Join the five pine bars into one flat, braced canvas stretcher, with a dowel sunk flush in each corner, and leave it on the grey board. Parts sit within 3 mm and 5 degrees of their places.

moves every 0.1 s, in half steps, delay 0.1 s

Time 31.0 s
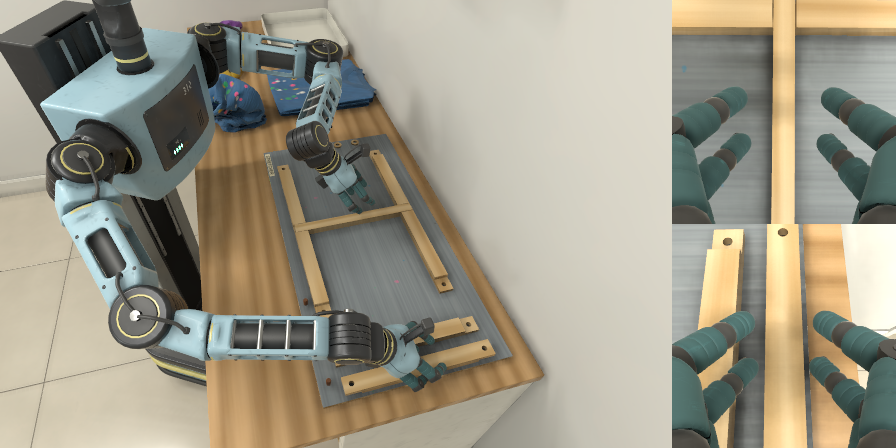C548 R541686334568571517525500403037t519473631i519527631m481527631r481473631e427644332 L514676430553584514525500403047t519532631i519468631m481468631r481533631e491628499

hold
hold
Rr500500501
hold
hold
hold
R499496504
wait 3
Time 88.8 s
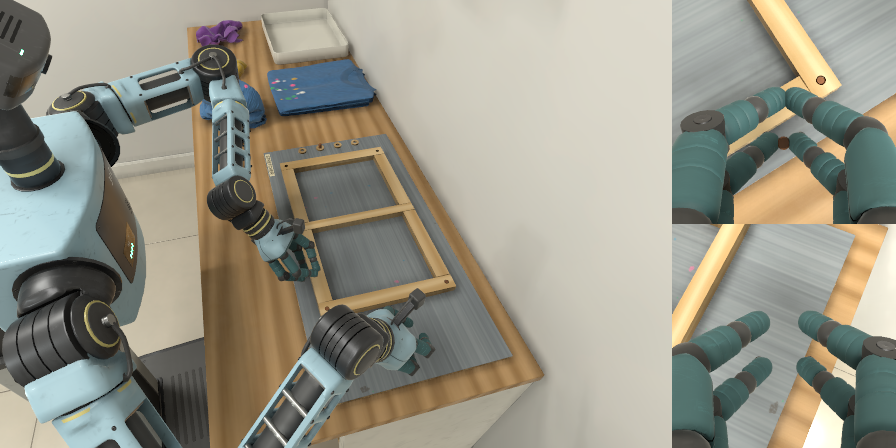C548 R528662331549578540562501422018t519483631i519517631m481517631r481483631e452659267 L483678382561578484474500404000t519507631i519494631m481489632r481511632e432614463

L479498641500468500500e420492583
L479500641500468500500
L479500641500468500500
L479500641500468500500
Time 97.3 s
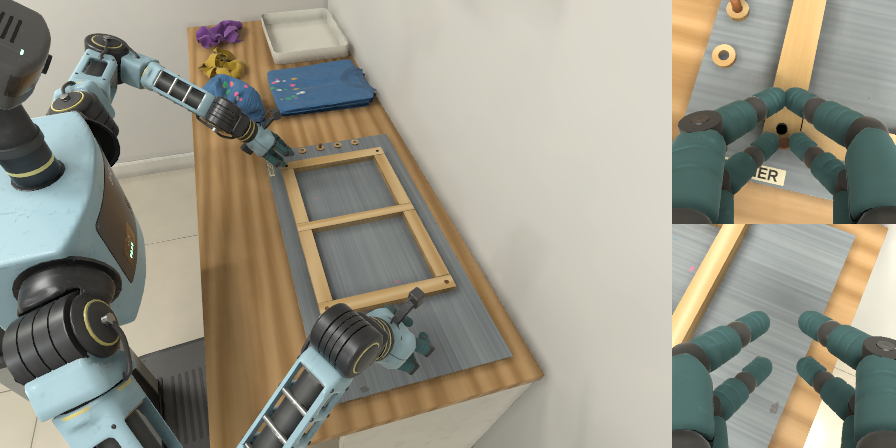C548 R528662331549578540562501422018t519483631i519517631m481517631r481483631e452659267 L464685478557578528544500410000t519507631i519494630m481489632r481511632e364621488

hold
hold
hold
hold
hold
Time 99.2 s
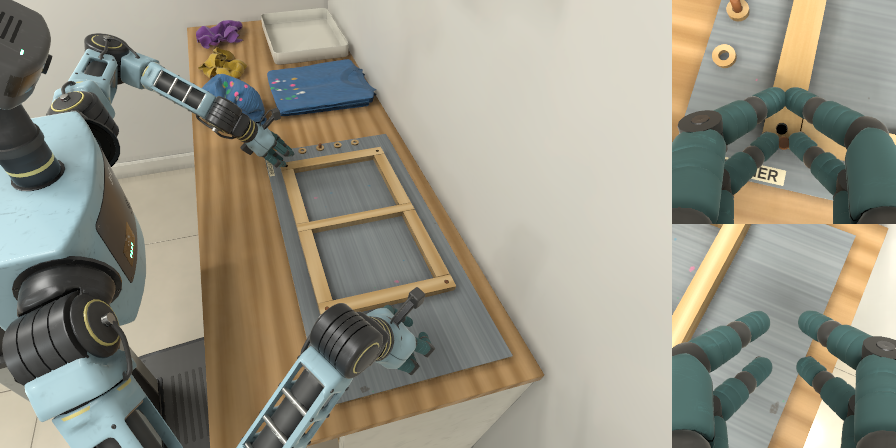C548 R528662331549578540562501422018t519483631i519517631m481517631r481483631e452659267 L464685478557578528544500410000t519507631i519494630m481489632r481511632e364621488

hold
hold
hold
hold
hold
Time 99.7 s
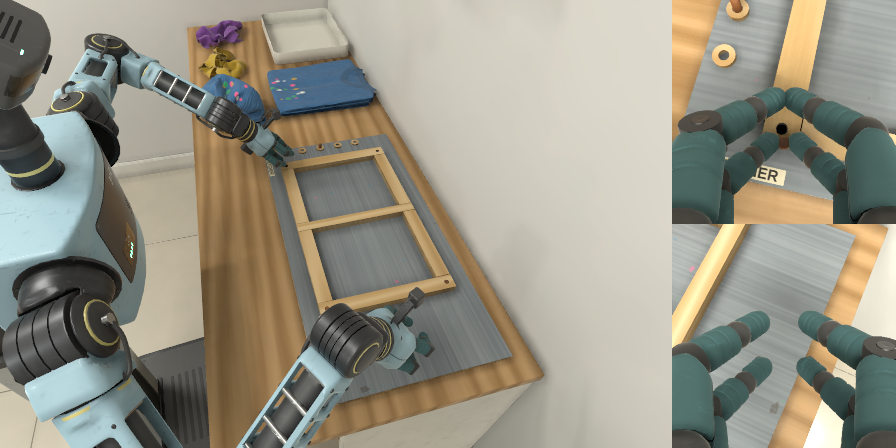C548 R528662331549578540562501422018t519483631i519517631m481517631r481483631e452659267 L464685478557578528544500410000t519507631i519494630m481489632r481511632e364621488

hold
hold
hold
hold
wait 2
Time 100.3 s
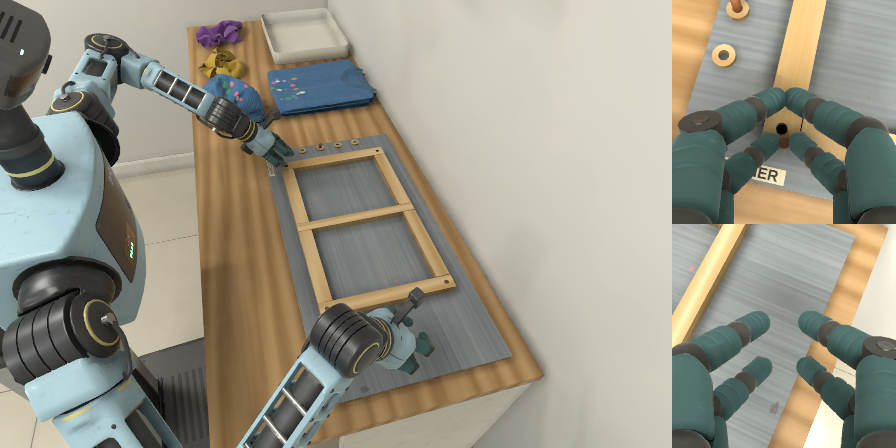C548 R528662331549578540562501422018t519483631i519517631m481517631r481483631e452659267 L464685478557578528544500410000t519507631i519494630m481489632r481511632e364621488

hold
hold
hold
hold
Li500504499
hold
hold
Li500504498
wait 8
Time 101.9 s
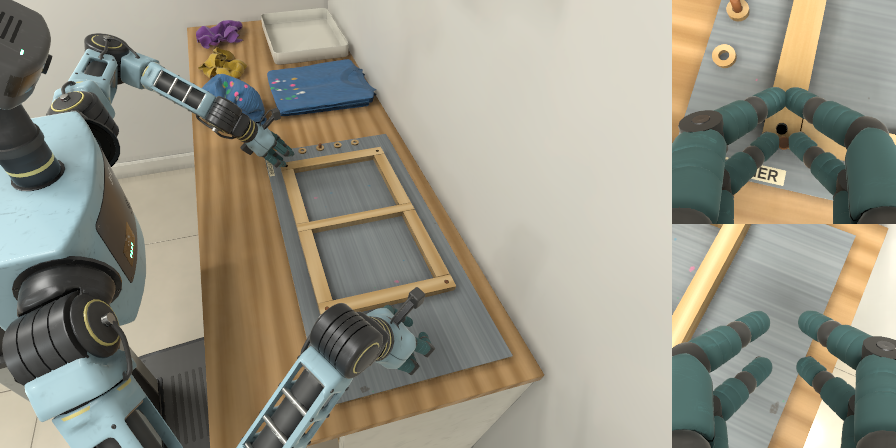C548 R528662331549578540562501422018t519483631i519517631m481517631r481483631e452659267 L464685478557578528544500410000t519508630i519494631m481489632r481511632e364621488

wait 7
Li500503499
Lt500499499
hold
Li500503498
hold
hold
Li500503499
hold
hold
Lt500498500
hold
hold
Lt500498499
hold
Lt500498499
hold
hold
hold
hold
L509500506
L518500510
L518502510
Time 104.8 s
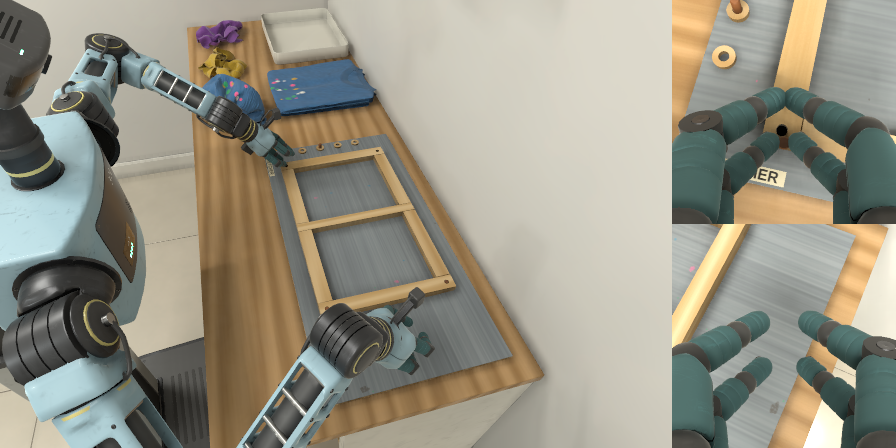C548 R528662331549578540562501422018t519483631i519517631m481517631r481483631e452659267 L466685479557578528544500410000t519507630i519494630m481489632r481511632e365620488

L509506504
L502508500
L498510500i500504499
L498510500
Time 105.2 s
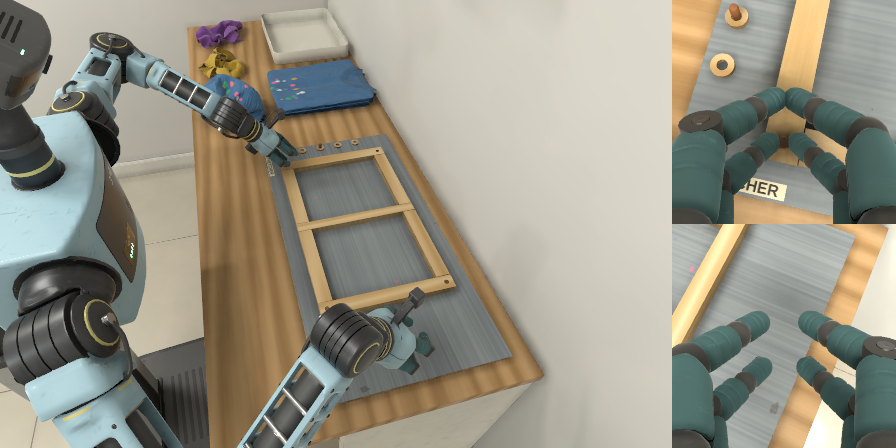C548 R528662331549578540562501422018t519483631i519517631m481517631r481483631e452659267 L467686480557578528544500410000t519507630i519494631m481489632r481511632e367620489

L498508500
L498506500t500501500i500500499m500505498r500494498
Lt500507501i500493500m500499499r500501499
Lt500510501i500488501m500494499r500506499
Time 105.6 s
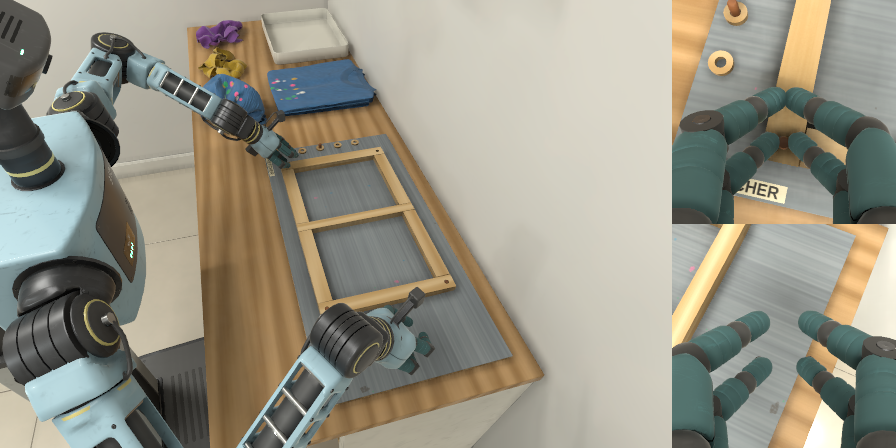C548 R528662331549578540562501422018t519483631i519517631m481517631r481483631e452659267 L467687480557578528544500410000t519508631i519494631m481489632r481511632e367620489

Li500489501m500494499r500506499
Lt500505500m500494499r500506499
Lm500497500r500503500
Lm500499500r500501500
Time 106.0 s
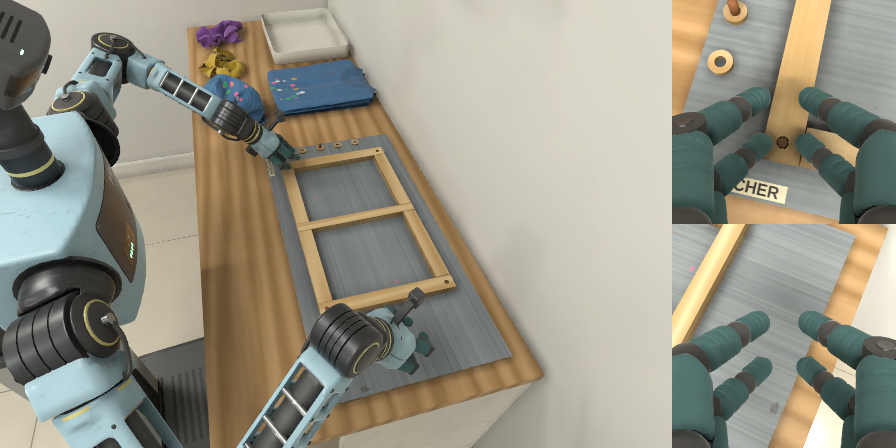C548 R528662331549578540562501422018t519483631i519517631m481517631r481483631e452659267 L467688480557578528544500410018t519517631i519483632m481483631r481517631e367620489

Li500500499
Lt500499500
L498496498
L498484498
L498472502
L493472515
L488482526
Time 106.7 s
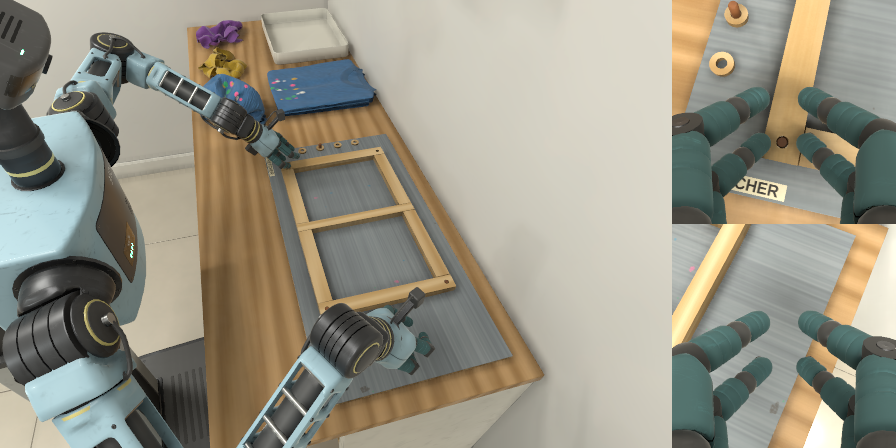C548 R528662331549578540562501422018t519483631i519517631m481517631r481483631e452659267 L467686480557578528544500410018t519517631i519483631m481483631r481517631e366620489

L488498526
L492512519
L496518509
L497520503
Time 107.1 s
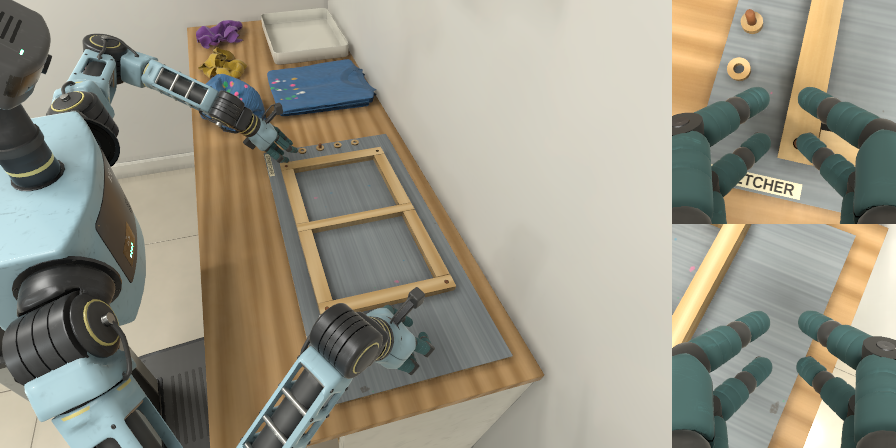C548 R528662331549578540562501422018t519483631i519517631m481517631r481483631e452659267 L465685483557578527544500410018t519517631i519483631m481483631r481517631e363621488

L498520500
L498516498
L498510498
hold
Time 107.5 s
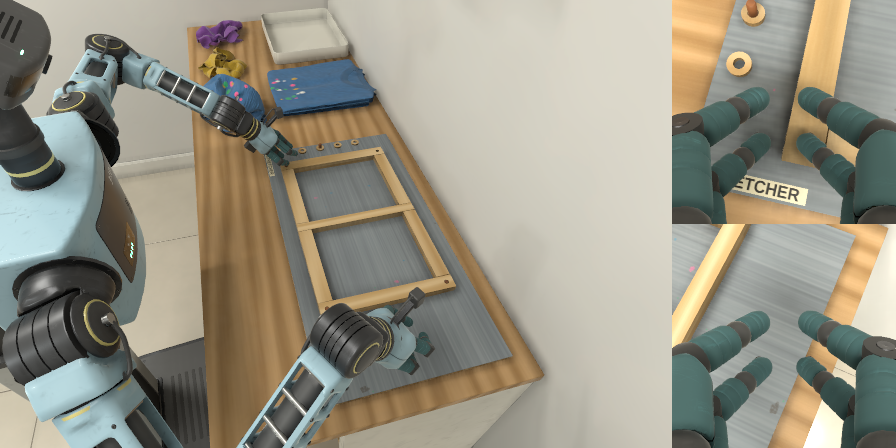C548 R528662331549578540562501422018t519483631i519517631m481517631r481483631e452659267 L465688484557577528544500410018t519517631i519483631m481483631r481517631e364621488

hold
hold
L498494502
L498482502t500503500i500498501m500498500r500504501
L505466507502500500500r500505501
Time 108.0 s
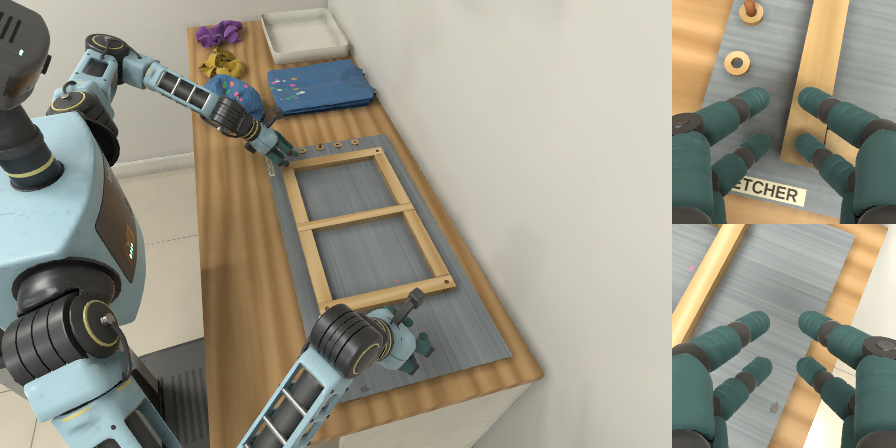C548 R528662331549578540562501422018t519483631i519517631m481517631r481483631e452659267 L465688484557578527544499410018t519517631i519483631m481483631r481516631e364621488

L515456514502500498500r500503500
L540464533504500493500i500499500
L564478553507500489500
Re500500500 L583492570507500485500e564484508
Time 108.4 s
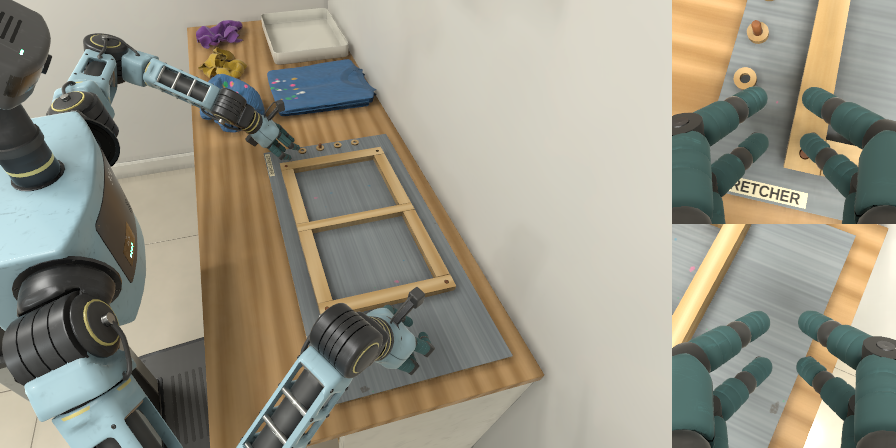C548 R528661331549578540562501422018t519483631i519517631m481517631r481483631e452659267 L468682486557577528544500410022t519520631i519481631m481481631r481520631e364620488

L589496577507500485500
L589500577508500483500
L582504572507500485500
L562518553507500489500
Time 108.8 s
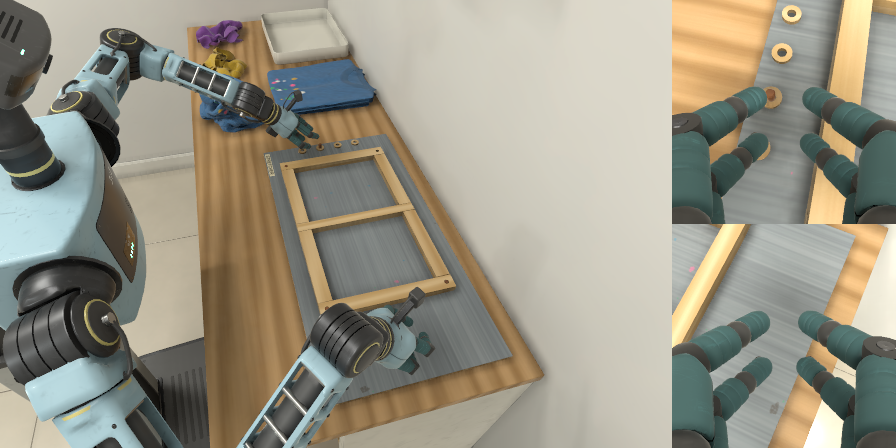C548 R528662331549578539562501422018t519483631i519517631m481517631r481483631e452659267 L482682498563571531544500410023t519520631i519481631m481481631r481520631e375618490

L538528533506500493500
L517526516
hold
hold
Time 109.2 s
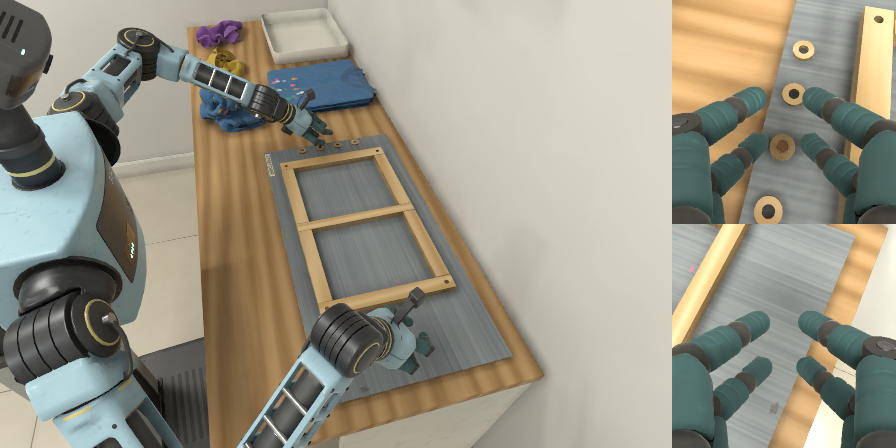C548 R528662331549578539562501422018t519483631i519517631m481517631r481483631e452659267 L490685505566568533544500410023t519520631i519481631m481481631r481520631e383618489

hold
hold
L498506500
L496514499
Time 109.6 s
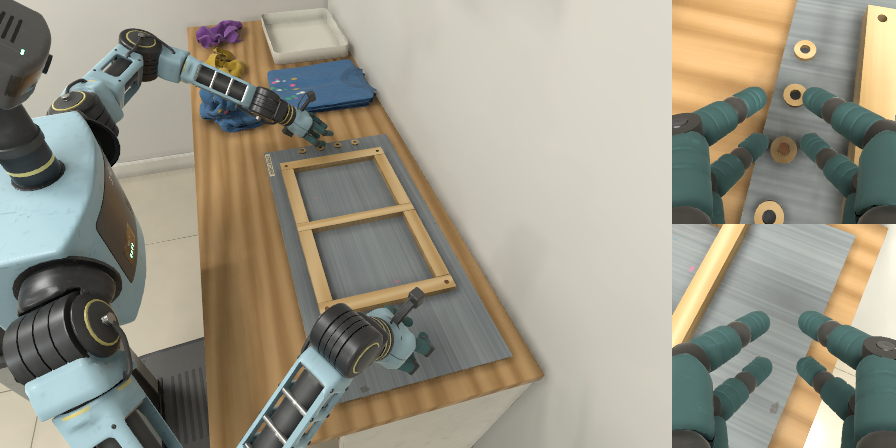C548 R528662331549578540562501422018t519483631i519517631m481517631r481483631e452659267 L490686505566567533544500410023t519520631i519481631m481481631r481520631e383619489

L497520497
L497522497t500495500i500505500m500505500r500495500
L496520499
L498516500t500494500i500505500m500505500r500495500
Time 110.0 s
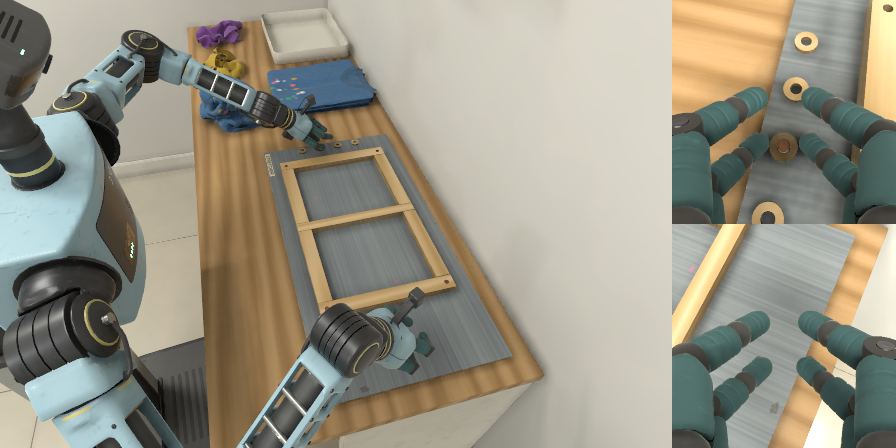C548 R528662331549578540562501422018t519483631i519517631m481517631r481483631e452659267 L490690505566567533544500410017t519516631i519484631m481483631r481517631e384620489

Lt500494500i500505500m500505500r500495500
Lt500494500i500505500m500505500r500495500
Lt500494500i500505500m500505500r500495500
L498496498t500494500i500505500m500505500r500495500
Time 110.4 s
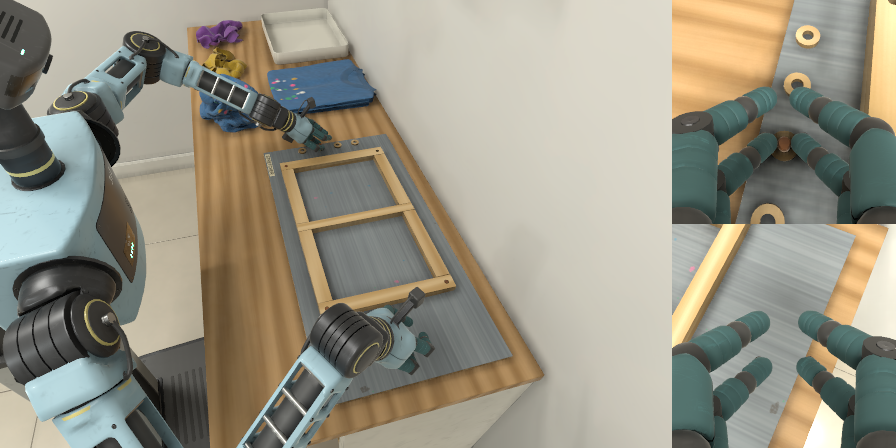C548 R528662331549578540562501422018t519483631i519517631m481517631r481483631e452659267 L490691505566567533544500410006t519510631i519488631m481488631r481513631e384620489

L498488498t500495500i500505500m500501500r500499500
L498476500t500496500i500505500
L500460498t500498498i500504498m500506497r500494497
L507448497t500497498i500504497m500507497r500492497
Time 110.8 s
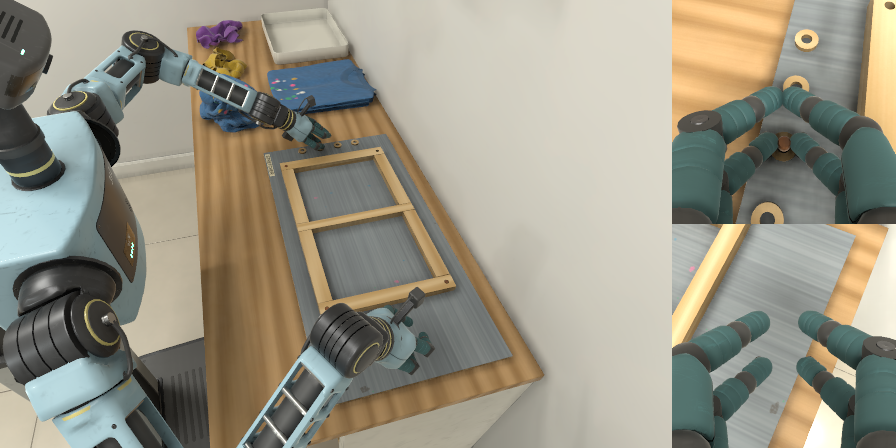C548 R528662331549578540562501422018t519483631i519517631m481517631r481483631e452659267 L490688505566567533544500410000t519506632i519492632m481489632r481512632e384619489

L535448489t500496498i500506497m500509497r500491497e528480496
L568458480i500505498e566478490
L596474472e594480482
L611486470e613488472
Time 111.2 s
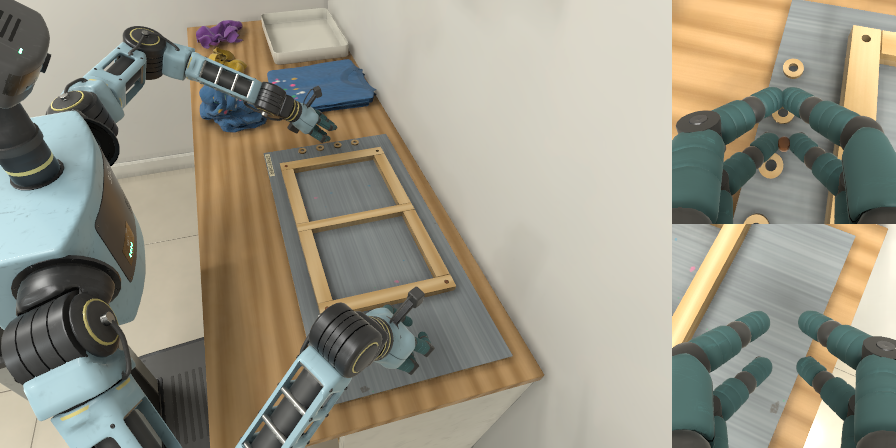C548 R528662331549578539562500422018t519483631i519517631m481517631r481483631e452659267 L499682503566567533544500410000t519505631i519492631m481489632r481511632e391616488

L616492467
L617494465
L614496466
L605502468
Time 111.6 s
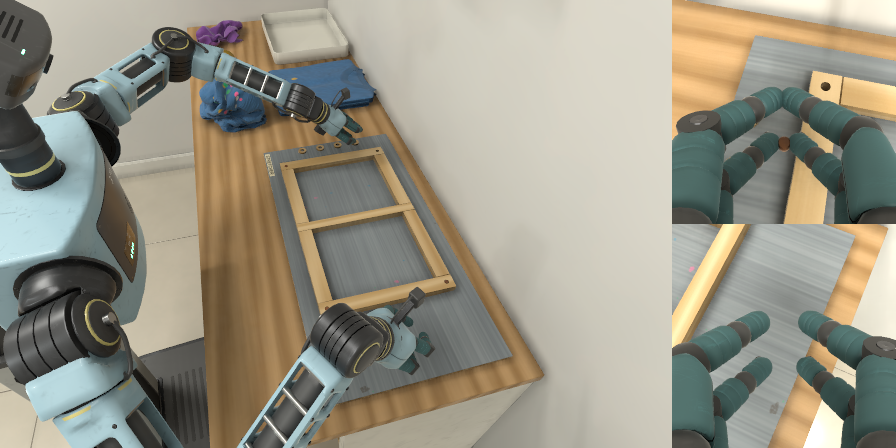C548 R528662331549578539562501422018t519483631i519517631m481517631r481483631e452659267 L518681498566568533544501410000t519505631i519492631m481489632r481511632e409616482

L581512475t500497499i500505498
L551524483
L523522491
hold
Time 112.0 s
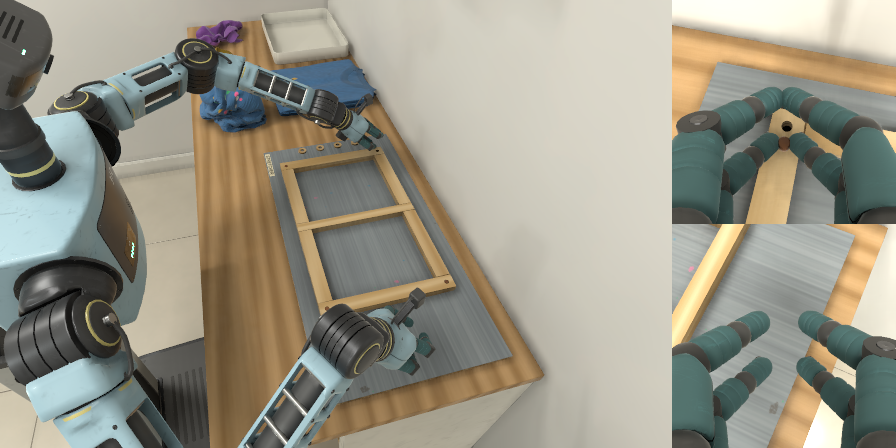C548 R528662331549578540562501422018t519483631i519517631m481517631r481483631e452659267 L529684495566567533544501410000t519505631i519492631m481489632r481511632e420619475

Lt500498498
Li500504498
hold
hold
L512500509
